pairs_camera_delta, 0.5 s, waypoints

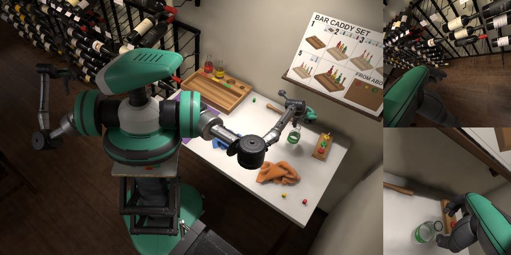R 520 -22 1295, 5 61 79, 90 -38 24, 46, tips 15 17 124, 23 77 125, 6 78 125, -10 40 66, -22 39 59. L -650 -226 1458, 1 64 77, -3 77 -64, 96, tips 15 12 123, 21 -106 124, 4 -106 125, -13 -107 122, -28 -104 102. Base. Camera 1169, -1 -64 -77

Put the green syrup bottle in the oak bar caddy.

R: position x=+1 y=+26 z=+31 grip=-1 thumb thumb_x=+0 thumb_y=+0 thumb_z=+0 ring ring_x=+0 ring_y=+0 ring_z=+0 little little_x=+0 little_y=+0 little_z=-1 | L: position x=+0 y=+0 z=+0 | base forward=+0 left=+0 turn_left=+0.0
